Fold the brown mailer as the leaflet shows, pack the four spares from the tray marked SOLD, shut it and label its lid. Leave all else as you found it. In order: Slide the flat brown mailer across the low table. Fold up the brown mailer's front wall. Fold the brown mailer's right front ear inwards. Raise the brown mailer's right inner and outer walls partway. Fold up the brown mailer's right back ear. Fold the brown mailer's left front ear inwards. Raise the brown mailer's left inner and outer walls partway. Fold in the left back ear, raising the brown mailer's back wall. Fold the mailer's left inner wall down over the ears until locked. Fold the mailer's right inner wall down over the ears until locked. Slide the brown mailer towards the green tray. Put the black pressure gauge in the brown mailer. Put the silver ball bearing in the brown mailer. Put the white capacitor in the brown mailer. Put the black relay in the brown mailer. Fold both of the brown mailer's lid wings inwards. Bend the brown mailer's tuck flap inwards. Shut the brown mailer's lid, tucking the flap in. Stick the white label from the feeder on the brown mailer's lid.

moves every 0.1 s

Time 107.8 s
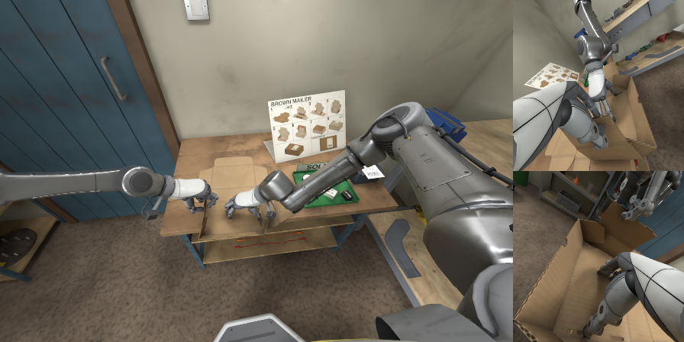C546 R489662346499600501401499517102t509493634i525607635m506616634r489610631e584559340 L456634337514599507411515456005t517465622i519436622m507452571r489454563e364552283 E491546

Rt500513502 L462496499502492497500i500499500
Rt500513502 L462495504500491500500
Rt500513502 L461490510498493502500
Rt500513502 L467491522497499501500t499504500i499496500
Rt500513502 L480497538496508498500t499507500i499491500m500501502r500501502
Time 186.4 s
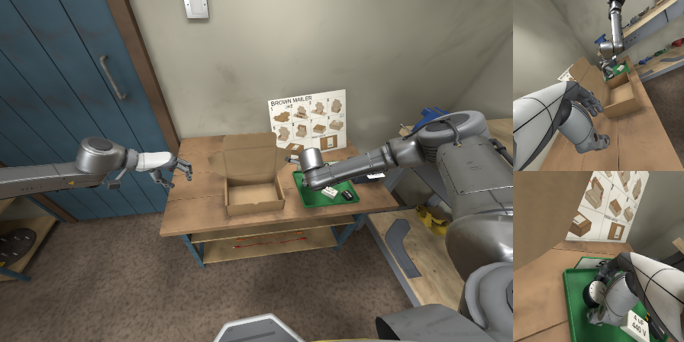C546 R559660393500600499557501582056t513516634i526587635m507588635r489543571e605559330 L434621356523597512415526455046t514480634i526418635m507418635r489457572e358547273 E491546

Rt501503500i500495500m500495500
Rt500503500i500495500m500495500
Rt500503500i500495500m500495500
Rt500503500i500495500m500495500
Rt500499500i500501500m500495500
Rt500503500i500499500m500499500
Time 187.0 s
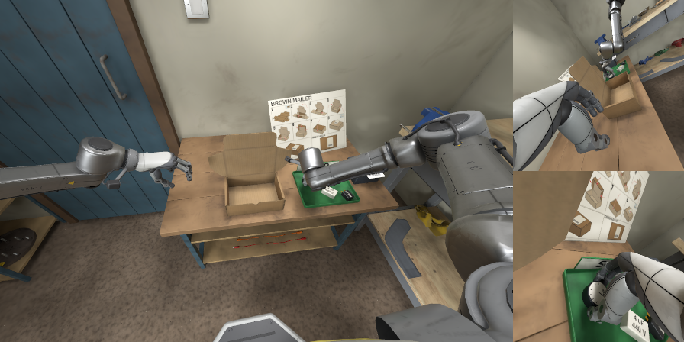C546 R559660393500600499557501582046t513518634i526581635m507579635r489543571e605559330 L434621356523597512415526455046t514480634i526418635m507418635r489457572e358547273 E491546

Rt501510499i499496499m500498499r500500498
Rt501517497i499492499m500495498r500500497
Rt501518497i499492499m500493498r500500497
Rt501517497i499490499m500491498r500500497
Rt501517497i499490498r500500497
Rt501517497r500500497
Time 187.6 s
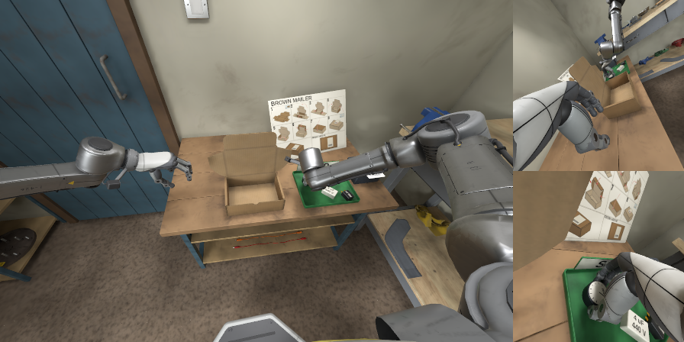C546 R559660394500600499557501582042t514521634i526579636m507579635r489543567e605559330 L434621356523597512415526455046t514480634i526418635m507418635r489457572e358547273 E491546

Rt501517497r500500497
Rt501518497r500501497
Rt501518497r500501497
R501500500t501518497
Rt501518497r500501498
Rt501518497
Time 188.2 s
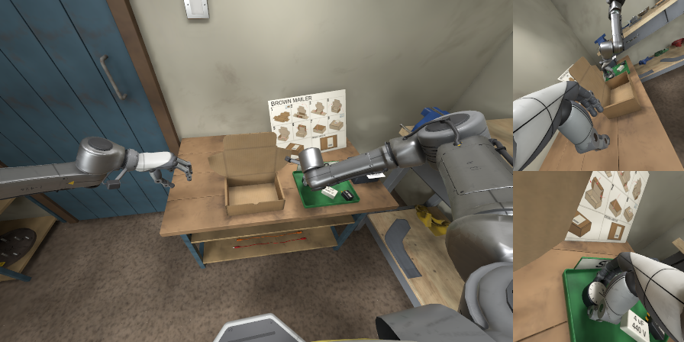C546 R559660394500600499557501582042t514520634i526579635m507579635r489545561e605559330 L434621356523597512415526455046t514480634i526418635m507418635r489457572e358547274 E491546

Rt501518497r500501499
Rt501518497m500493498r500502499
R500496499t501518496
R499476497t501518496
R497457495501498500500t501518497
R494460489500490500500t501518497e513474494
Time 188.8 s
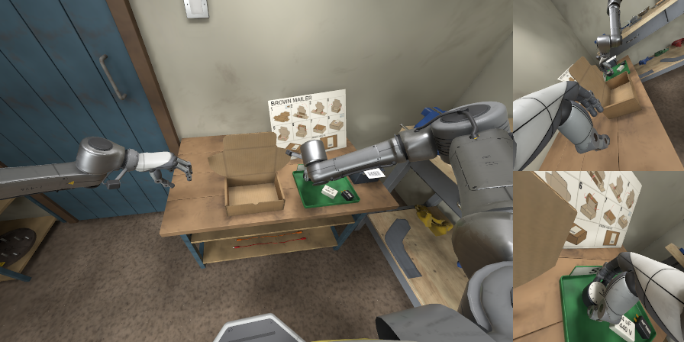C546 R558648392500600500554500584042t514521634i526579635m507579635r489547560e608553329 L434621356523597512415526455046t514480634i526418635m507418635r489457572e358546273 E491546

R491473484500480500500t501518497e514478492
R488482481500475500500t501518497
R487486479500474501500t501518497
R487489477499473501500t501518497
R486488477499473500500t501518496
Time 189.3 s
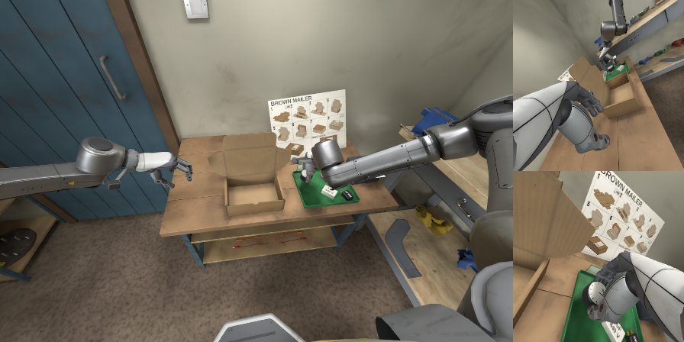C546 R551640381500600499510501600042t514520634i526579635m507579635r489547560e617545322 L434622356523597512415526455046t514480634i526418635m507418635r489457572e358547273 E491546

R484488478500473500500t501518496e510489491
R482490480500473501500t501518496e508488493
R478492481500473501500t501518497
R472493483500474501500t501518497
R463496486499474501500t501518497
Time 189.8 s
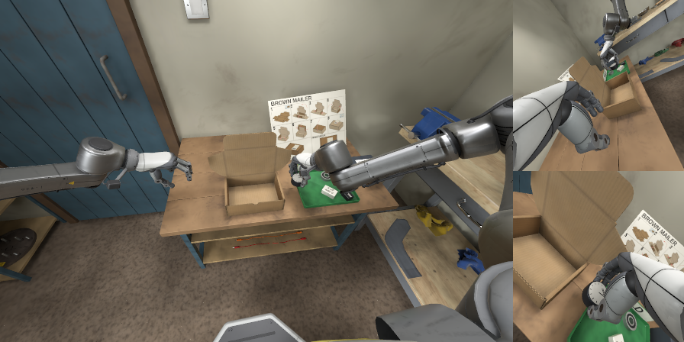C546 R538635372500600500460500592042t514521634i526579635m507579635r489547560e621540319 L434621356523597512415526455046t514480634i526418635m507418635r489457572e358547274 E491546

R455499488499473501500t501518496e478497518
R451500490500473500500t501518496
R451502492500474500500t501518496
R457510493500478501500t500518497
R467520495500483501500t500518497
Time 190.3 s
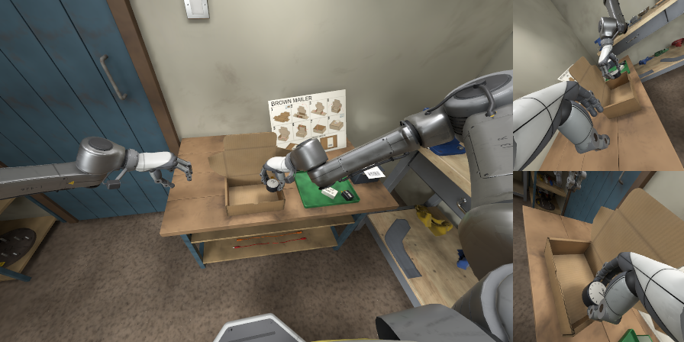C546 R514639367500600499423501564042t514521634i526579635m507579635r489547560e607540330 L434621356523597512415526455046t514480634i526418635m507418635r489457572e358547273 E491546

R482532496500491501500t500518497
R495539498t500518496e491536505
R501535499t500518496
R502527499t500518496
R501518499t500518497
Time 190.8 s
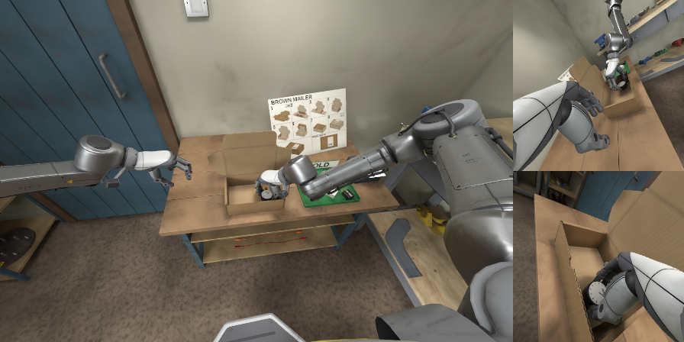C546 R511656366500600499420500560042t514521634i526579635m507579635r489547560e602554332 L434620356523597512415526455046t514480634i526418635m507418635r489457572e358546273 E491546

R501513499t500514497i500494499m500494498
R500507499t500505500i500498500m500498500
Rt500499500i500501500m500501500
R501499500
Ri500501500m500501500
